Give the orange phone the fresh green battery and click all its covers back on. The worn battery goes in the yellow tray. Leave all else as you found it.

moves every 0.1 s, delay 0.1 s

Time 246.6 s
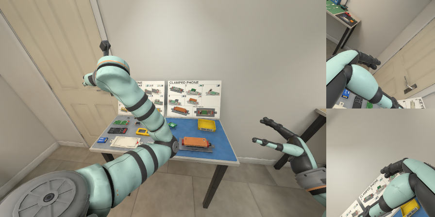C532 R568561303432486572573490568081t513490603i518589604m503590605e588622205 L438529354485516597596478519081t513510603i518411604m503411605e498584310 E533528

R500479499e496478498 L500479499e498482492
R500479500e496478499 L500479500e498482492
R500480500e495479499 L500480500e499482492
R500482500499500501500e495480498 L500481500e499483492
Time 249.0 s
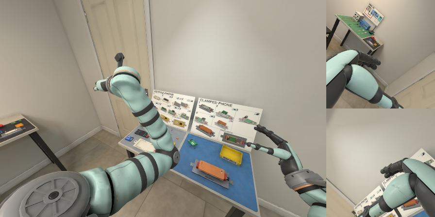C530 R573566310432486572573492568081t513490603i518589604m503590605e588625209 L442533360485517597596479519081t513510603i518411604m503411605e501588310 E533528

B533471578
B532472577
B532473575
B530474571
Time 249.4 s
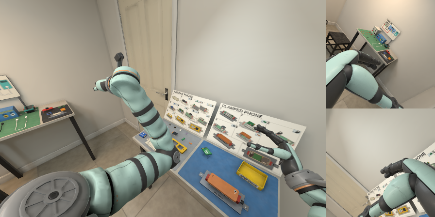C530 R572566310432486572573492568081t513490603i518589604m503590605e587625209 L442533360485517597596479519081t513510603i518411604m503411605e501588310 E533528

B527476565
B525478559
B522481551
B518484543
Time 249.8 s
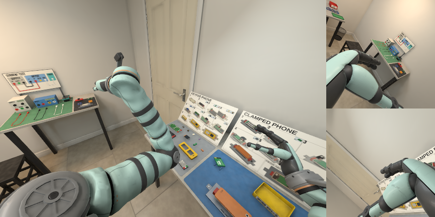C530 R572566309432486572573492568081t513490603i518589604m503590605e585625207 L442533360485517597596479519081t513510603i518411604m503411605e500588309 E533528

B514487534
B510490524
B506494514
hold
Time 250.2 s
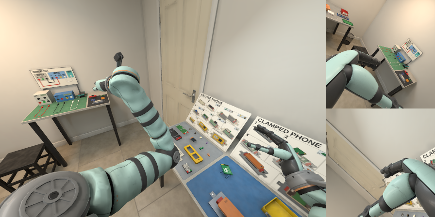C530 R572566309432486572573492568081t513490603i518589604m503590605e587625208 L442533360485517597596479519081t513510603i518411604m503411605e500588309 E533528

hold
hold
hold
hold
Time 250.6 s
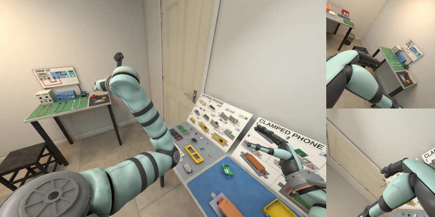C530 R573565309432486572573492568081t513490603i518589604m503590605e588625209 L442533360485517597596479519081t513510603i518411604m503411605e502588310 E533528

hold
hold
hold
hold
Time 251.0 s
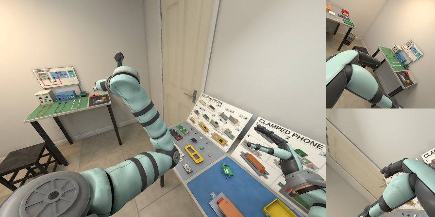C530 R572566309432486572573492568081t513490603i518589604m503590605e587625208 L442533360485517597596479519081t513510603i518411604m503411605e501588310 E533528

E496501
E480508
E451519
E418533
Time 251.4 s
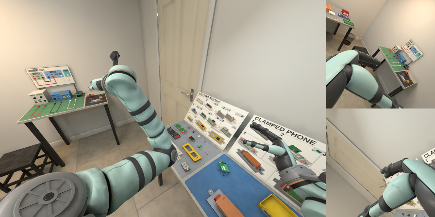C533 R561564318424486563565492576081t513490603i518589604m503590605e589623220 L426532352473517595593479530081t513510603i518411604m503411605e491587310 E526531

E388544
E367552
E358556
E362554
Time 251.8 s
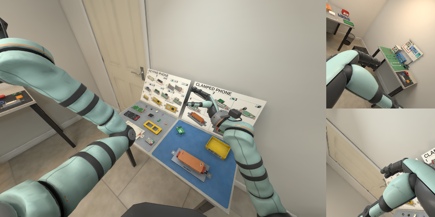C544 R509559338403486520521492597081t513490603i518589604m503590605e579618264 L373527304431517571568479571081t513510603i518411604m503411605e450582297 E497542

E379548
E407537
E442523
hold
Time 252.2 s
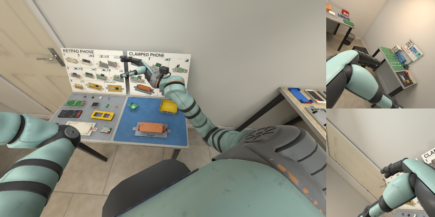C555 R456555332405486474474492596081t513490603i518589604m503590605e553614298 L351522241407517532528479594081t513510603i518411604m503411605e423577269 E470552

hold
hold
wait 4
Rm500497500
Ri498500500m500480498
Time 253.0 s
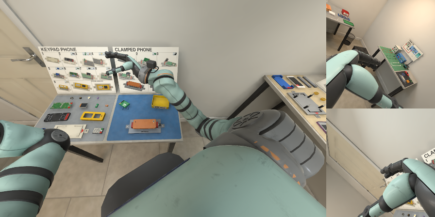C555 R454554331405486471472492596081t513490603i518589604m503590605e551614300 L351522237406517530526479594081t513510603i518411604m503411605e422577268 E469553

Ri496500500m500457483
Ri496500500m502453463
Ri497500500m502470463
Rm502489477
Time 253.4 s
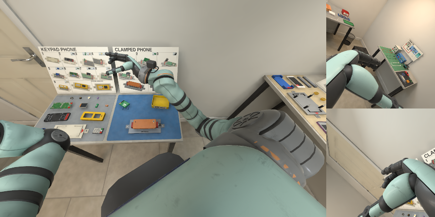C555 R454554331405486471472492596063t513490603i514589604m504541580e551614299 L351522237406517530526479594081t513510603i518411604m503411605e422577268 E469553

hold
Rm500499495
Rt500501500i500499500
R501505499500501497500t500507501i500494501
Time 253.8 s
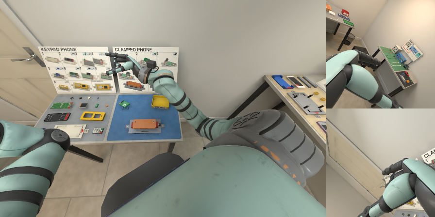C555 R454554331405486471472492596060t513490603i513588604m505537563e551614299 L351522237406517530526479594081t513510603i518411604m503411605e422577268 E469553

R503513499501501493500t500510499i500489496
R505520499502502489500t500512494i500488494
R505527500502503485500t500507494i500494494
R505530500501504483500t500503494i500497494
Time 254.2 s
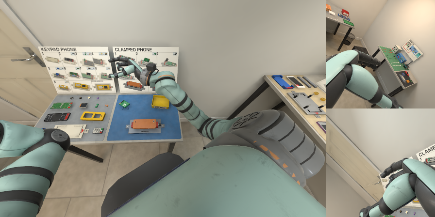C555 R455564331403502474474494596040t513503600i513575599m505536562e556613299 L351522237406517530526479594081t513510603i518411604m503411605e422577268 E469553

R506530499501504482500t500502498i499500500
R505533498502503482500i500499500m500500499
R505536498502503482500t500501499i500499500m500501500
R506537498502504482500t500501499m500500499
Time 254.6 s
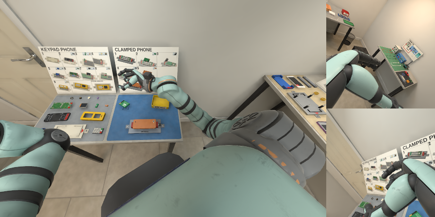C555 R458581331406528480479498598038t513505597i513574598m505537562e560614298 L350522237406517530526479594081t513510603i518411604m503411605e422577268 E469553

R506536497502504482500
R507534495502504482500
R507533494502504482500
R508533492502503482500e501501497
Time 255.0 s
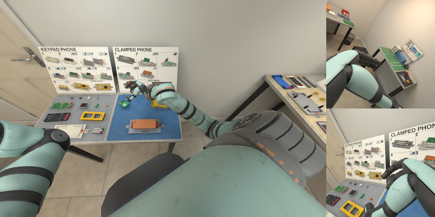C555 R461596330414550486484500599037t513505597i513573597m505536561e562615295 L350522237406517530526479594081t513510603i518411604m503411605e422577268 E469553

R509533490502503482500e501502496
R512532488502504482500e500504492
R515531486501504482500
R516528484501503482500
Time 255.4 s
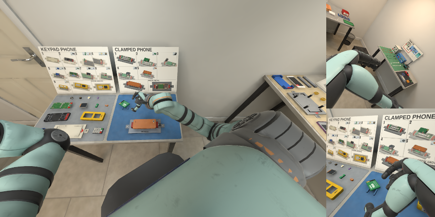C555 R467613326433574493491501600037t513505597i513573597m505536561e563617291 L350522237406517530526479594081t513510603i518411604m503411605e422577268 E469553

R516525484502503482500
R517522484502504482500
R518521484501504483500
R515516487501503486500t500499500i500501500
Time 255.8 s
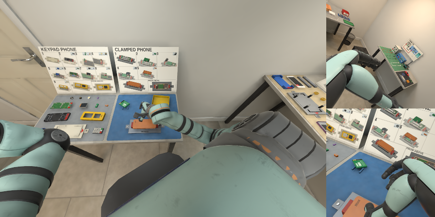C555 R475625319454589498496501600037t513505597i513573597m505536561e562620283 L350522238406517530526479594081t513510603i518411604m503411605e422577268 E469553

R511511490501502490500t500498502i500503502e499502492
R506506494t500496503i500504503m500500501
R503502498500500498500
R501499499
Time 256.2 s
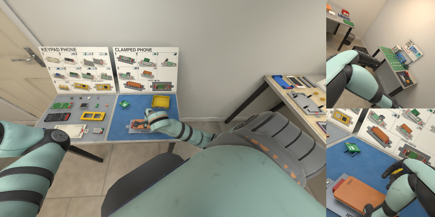C555 R478629317462593500498500600042t513502599i513577600m505536562e562620281 L350522238406517530526479594081t513510603i518411604m503411605e422577268 E469553

hold
hold
hold
hold
hold
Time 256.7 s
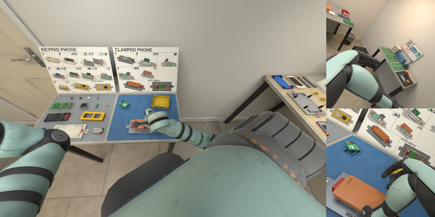C555 R478628316463593499498500600043t513501600i513577600m505536562e561621281 L350522238406517530526479594081t513510603i518411604m503411605e422577268 E469553

R501498499
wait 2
R499507500
R496516501
R494521501500499500500
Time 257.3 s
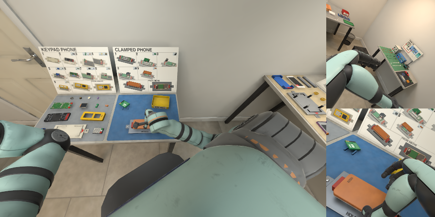C555 R477632317463593499498500600043t513501600i513577600m505536562e562620282 L350522238406517530526479594081t513510603i518411604m503411605e422577268 E469553

R494524501
R496519501e506497507
R499513500500499501500
R500509499
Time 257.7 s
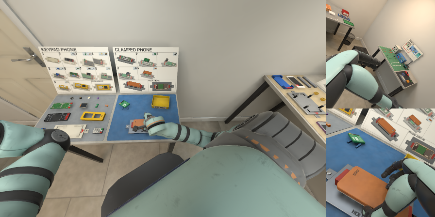C555 R475641317463593499497500600043t513501600i513577600m505536562e565619284 L350522238406517530526479594081t513510603i518411604m503411605e422577268 E469553

R500506499
R500502500
R500500499
hold
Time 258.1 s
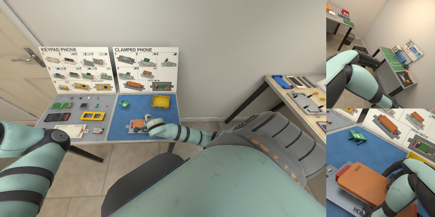C555 R475643317462593499497500600043t513501600i513577600m505536562e565619284 L350522238406517530526479594081t513510603i518411604m503411605e422577268 E469553

Rt500502498i500497497
Rt500505494i500495494
Rt500505494i500495494
Rt500504494i500501501
Rt500503501i500495500
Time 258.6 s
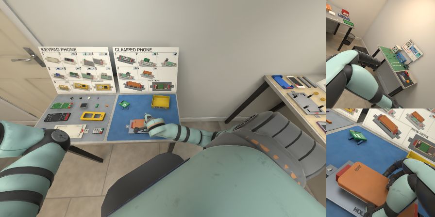C555 R475643317462593499496500600037t513506594i513575595m505536562e565619284 L350522238406517530526479594081t513510603i518411604m503411605e422577267 E469553

Rt500512502i501484498m500500498
Rt501521500i503474493m500500497
Rt502525497i504473492
Rt502525496m500500497
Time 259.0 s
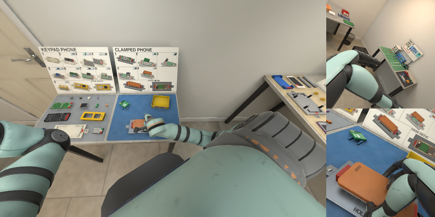C555 R475643317462593498496500600034t513507596i514572596m505536559e565619284 L350522238406517530526479594081t513510603i518411604m503411605e422577267 E469553

Rt502525495
Rm500500497
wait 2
R500497499m500500498
R500496499
R500495499
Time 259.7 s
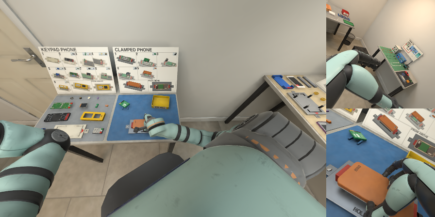C555 R475643317462593498497500600034t513508596i514572596m505537555e565619284 L350522238406517530526479594081t513510603i518411604m503411605e422577267 E469553

R500494499m500501498
R500493499
R501494499
R501490500
